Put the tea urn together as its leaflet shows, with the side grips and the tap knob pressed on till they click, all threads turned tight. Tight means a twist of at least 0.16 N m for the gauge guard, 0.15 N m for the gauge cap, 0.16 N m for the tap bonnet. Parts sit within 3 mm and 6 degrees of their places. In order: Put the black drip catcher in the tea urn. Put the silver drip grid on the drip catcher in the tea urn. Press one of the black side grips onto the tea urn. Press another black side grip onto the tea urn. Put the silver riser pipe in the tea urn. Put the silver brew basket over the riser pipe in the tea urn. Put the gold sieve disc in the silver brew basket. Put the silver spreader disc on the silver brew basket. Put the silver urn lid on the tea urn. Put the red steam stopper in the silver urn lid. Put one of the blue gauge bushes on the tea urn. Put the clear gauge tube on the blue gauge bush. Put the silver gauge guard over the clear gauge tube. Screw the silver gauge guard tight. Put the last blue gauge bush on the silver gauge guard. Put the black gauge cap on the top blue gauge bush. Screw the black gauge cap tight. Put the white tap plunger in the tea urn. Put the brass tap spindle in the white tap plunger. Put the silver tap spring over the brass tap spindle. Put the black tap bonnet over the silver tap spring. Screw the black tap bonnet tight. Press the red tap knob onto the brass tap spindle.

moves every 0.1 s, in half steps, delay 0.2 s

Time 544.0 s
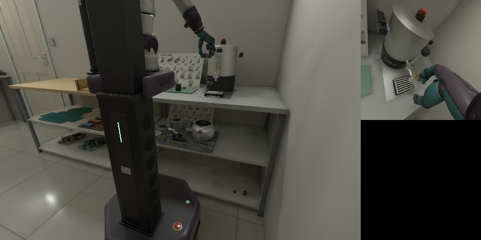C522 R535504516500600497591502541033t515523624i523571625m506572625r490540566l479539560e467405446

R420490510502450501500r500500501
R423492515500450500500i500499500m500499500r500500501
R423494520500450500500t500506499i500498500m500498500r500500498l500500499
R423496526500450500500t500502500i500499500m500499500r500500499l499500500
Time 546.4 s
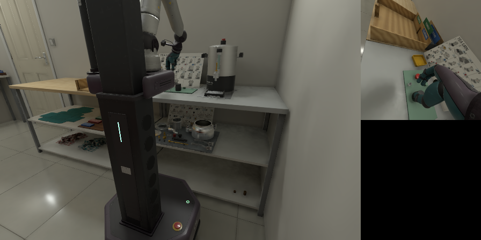C522 R483531546501600499446501584026t515527624i524568625m506568626r490540566l478539560e476411471

R485572537501450503500
R487570538499452502500
R486568533500458500500
R490562524502470501500
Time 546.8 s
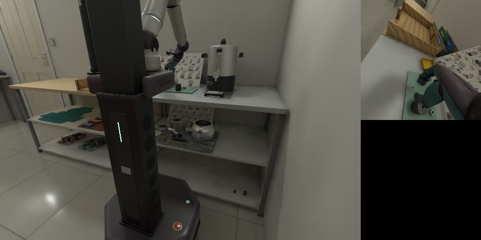C522 R480543553500600500425500566026t515527624i524568625m506568626r490540566l478539560e485420485

R494550511502482501500
R499532504
R500516500
hold
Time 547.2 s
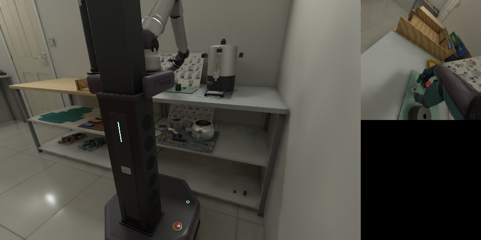C522 R479553557500600500415500552026t515527624i524568625m506568626r490540566l478539560e490429495

R501500498
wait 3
R501512498e496508511
R501524498t500504500i500496500m500494499e500516517
R499532497e506520519
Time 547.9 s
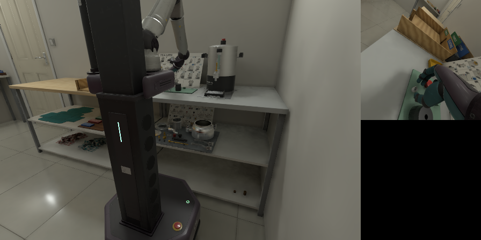C522 R479554557500600500414500552026t515527624i524568625m506568626r490540566l478539560e491431497

R501530498i500495500m500495500
R501520498t500503500i500495500m500496500
R501510498i500495500m500496500
Rt500503500i500495500m500495500
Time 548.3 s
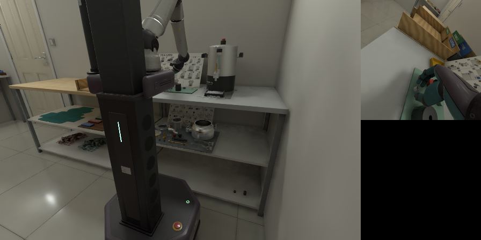C522 R479558557500600500414500552018t515530624i524563625m506562625r490540566l478539560e491433499

Rt500503500i500495500m500496500
Rt500503500i500495500m500495500
Rt499500500i500499500m500499500
Rt500505499i499498499m500498499r500500499l500500499
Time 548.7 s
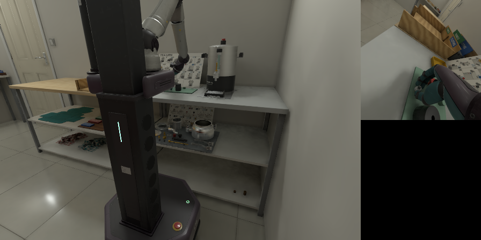C522 R479560557500600500414500552010t515533624i524558626m506557625r490540566l478539560e492434500

Rt501509497i499497498m500497498r500500497l501500497
hold
Rt501509498i499495499m500495498r500500497l501501497
Rt500508498r500500497
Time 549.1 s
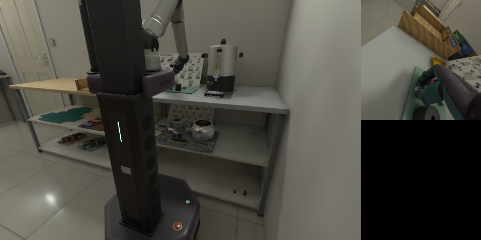C522 R479560557500600500414500552008t515534624i524556625m506556625r490540565l479539559e492434500

Rr500500497l500500498
R501488498r500500497l500500498
R501468496500502500500
R508452488500510500500m499496498r500501497l500501498
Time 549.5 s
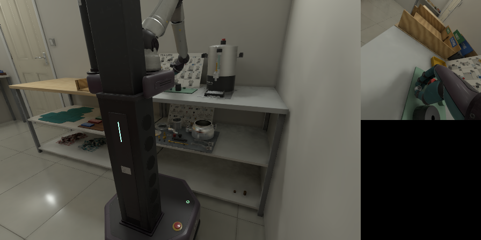C522 R479560557500600500414500552007t516534624i524556626m507556625r490540561l479540555e492434500

R520446473500524500500
R533450461500538500500
R540454452500546500500r499501499l500501498
R545458450500548500500
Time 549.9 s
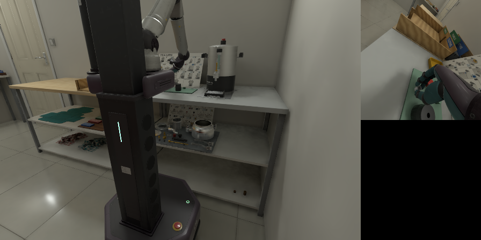C522 R480554556500600500417500556007t515534624i524556626m506556625r490541558l479541553e490430496

R545460450500550500500
R544462447500550500500r500501499
R544462447500550500500
R544462447500550500500
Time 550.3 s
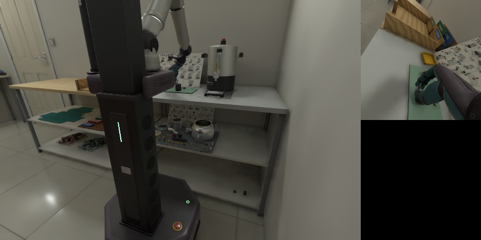C522 R487547549500600500435500576007t515534624i524556626m506556625r490542557l478542551e490422485

R543462449500550500500
R545462450498550499500
R544462452498550499500
R548462453500552500500
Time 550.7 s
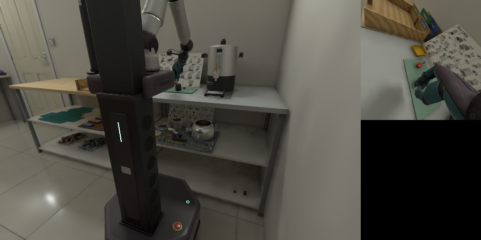C522 R494541541500600500459500591007t515534624i524556626m506556625r490542556l478542551e487415474

R547464457500552500500
R550464460500550500500
R551462463500550500500
R552462465500550500500
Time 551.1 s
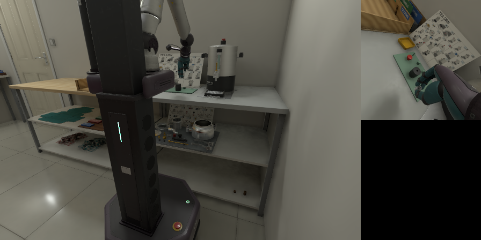C522 R501535533500600500487500599007t515534624i524556626m506556625r490542556l478542551e482410465

R554462468500550500500
R555462470500550500500
R556462473501552498500
R558462478501552498500
